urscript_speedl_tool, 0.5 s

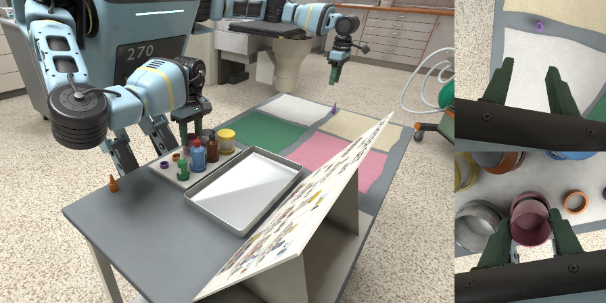R -99 413 711, -1 100 0, -63 0 -78, 45. L 449 337 1084, 0 100 0, -63 0 -78, 40. Base. Camera 472, 1 54 84, 100 -3 0

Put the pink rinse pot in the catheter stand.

speedl(in_tool([0.001, 0.000, 0.023, 0.00, 0.00, 0.00]), a=5) # right
rq_move(156) # right
speedl(in_tool([0.000, 0.000, 0.000, 0.00, 0.00, 0.00]), a=5) # left
rq_move(162) # left
set_base([0.000, 0.000, 0.000])
